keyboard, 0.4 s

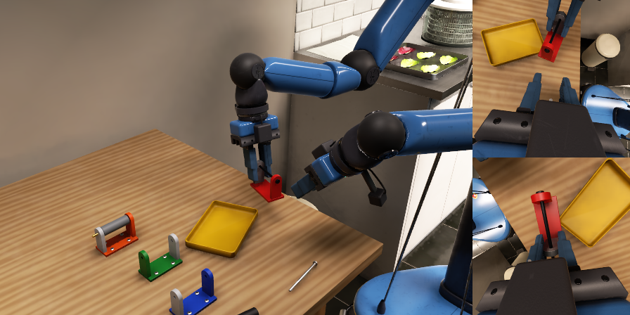R 51 552 920, 12 97 -23, -88 0 -47, 24. L 139 522 817, -43 76 50, 76 0 65, 34. Camera 649, 0 49 87, 100 0 0

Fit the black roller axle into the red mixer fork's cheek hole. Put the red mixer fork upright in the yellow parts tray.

R> a37 f8 s24 e16 x24 L> d17 r17 s29 q14 z6
